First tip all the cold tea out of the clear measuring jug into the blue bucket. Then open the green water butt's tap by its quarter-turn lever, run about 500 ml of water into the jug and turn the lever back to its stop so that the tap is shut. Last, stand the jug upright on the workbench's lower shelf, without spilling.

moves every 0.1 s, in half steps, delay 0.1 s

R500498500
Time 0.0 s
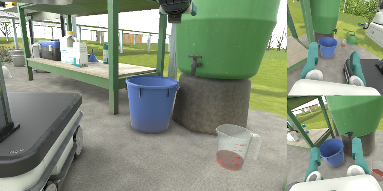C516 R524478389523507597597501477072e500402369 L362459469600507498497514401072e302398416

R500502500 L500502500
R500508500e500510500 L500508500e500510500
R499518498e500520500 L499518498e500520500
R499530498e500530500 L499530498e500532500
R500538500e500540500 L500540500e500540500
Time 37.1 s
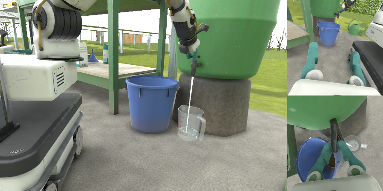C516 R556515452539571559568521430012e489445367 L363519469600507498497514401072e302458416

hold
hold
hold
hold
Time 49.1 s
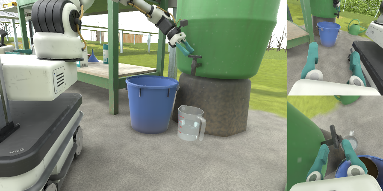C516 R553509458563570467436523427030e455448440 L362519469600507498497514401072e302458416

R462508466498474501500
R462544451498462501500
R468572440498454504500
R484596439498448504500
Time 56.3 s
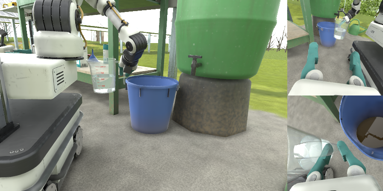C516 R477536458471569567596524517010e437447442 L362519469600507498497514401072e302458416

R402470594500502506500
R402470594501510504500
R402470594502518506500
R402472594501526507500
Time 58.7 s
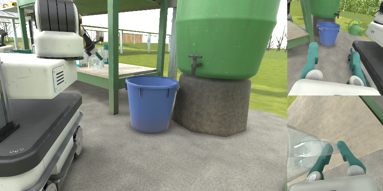C516 R433529551546568557558526423010e416466447 L362519469600507498497514401072e302458416

R500496500505500503500
R500500500
R500504500
R498506501
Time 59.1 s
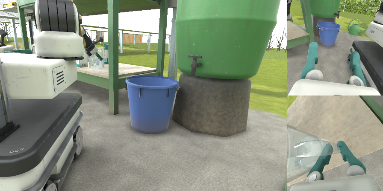C516 R433529551545568557558527423010e416466447 L362519469600507498497514401072e302458416

R498506501
R498506501507500502500
R500506500
R500508500
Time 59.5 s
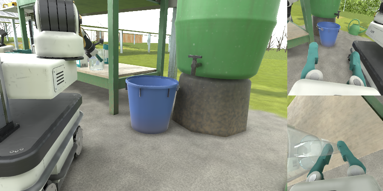C516 R433532551545568558558527423010e416468448 L362519469600507498497514401072e302458416

R500508500
R500508500
R499494498
hold
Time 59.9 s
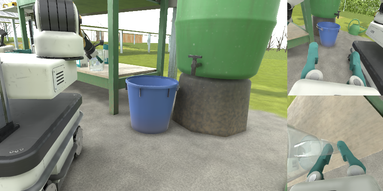C516 R433533551545567559557529423010e415469448 L362518469600507498497514401072e302458416

hold
hold
hold
hold
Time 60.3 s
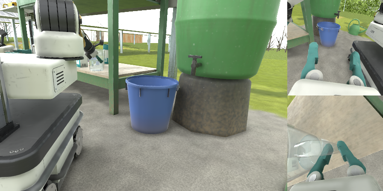C516 R433533551545568558558528423010e415468448 L362519469600507498497514401072e302458416

R500496500
R500502500499500498520
hold
R500502500
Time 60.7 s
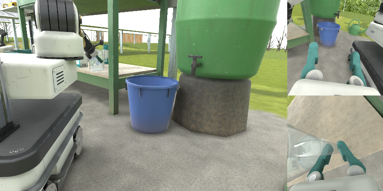C516 R433533551545568558558527423010e416469448 L362519469600507498497514401072e302458416

hold
R500500500501500502500
hold
R499496498
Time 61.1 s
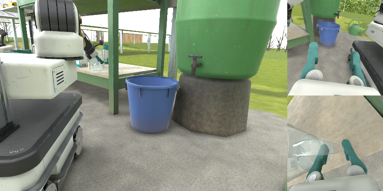C516 R433534551545568558558527423030e416469448 L362519469600507498497514401072e302458416

R489484491
R477468483
R461448473
R450434467
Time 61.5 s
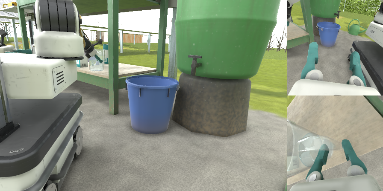C516 R430531550545568558558527423030e414466447 L362519469600507498497514401072e302458416

R443422462
R443418462
R447420464
R455430470
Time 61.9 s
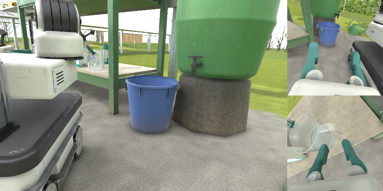C516 R420517543545568558558527423030e410455439 L362519469600507498497514401072e302458416

R466446477
R475462484
R488480492
hold
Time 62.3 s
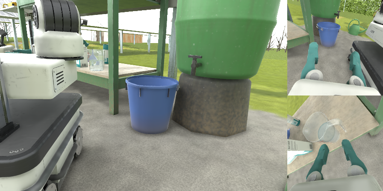C516 R413506538545568558558527423030e408449434 L362519469600507498497514401072e302458416

hold
hold
hold
hold
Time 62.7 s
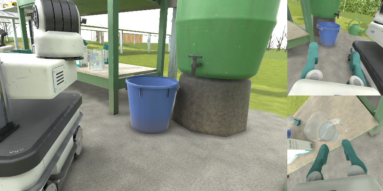C516 R412505538545568558558527423030e408449434 L362519469600507498497514401072e302458416

hold
hold
hold
hold
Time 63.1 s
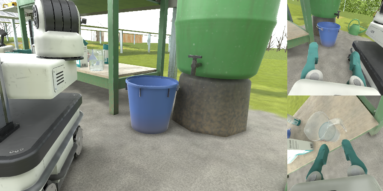C516 R412505538545568558558527423030e408449434 L362519469600507498497514401072e302458416

hold
hold
hold
hold
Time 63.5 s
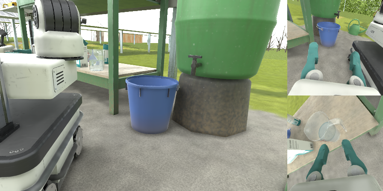C516 R412505538545568558558527423030e408449434 L362519469600507498497514401072e302458416

hold
hold
hold
hold
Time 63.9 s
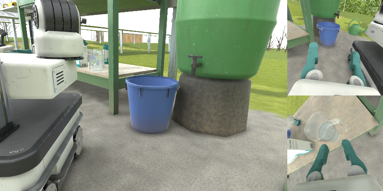C516 R412505538545568558558527423030e408449434 L362519469600507498497514401072e302458416

done
